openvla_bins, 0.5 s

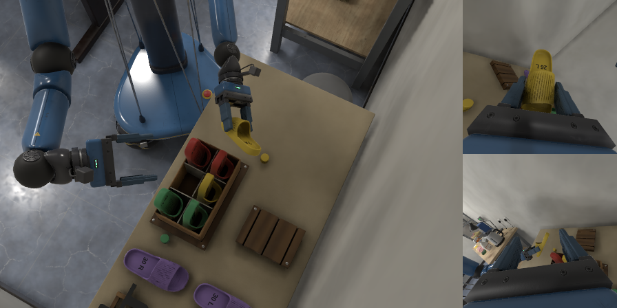R -173 7 965, 95 -10 31, 8 99 7, 76. L 18 -72 1243, 14 94 -30, -80 -8 -59, 57. Base. Camera 1367, 0 -32 -95

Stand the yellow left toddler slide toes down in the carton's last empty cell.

128 128 128 128 128 128 205 103 145 85 93 145 190 147 128 128 128
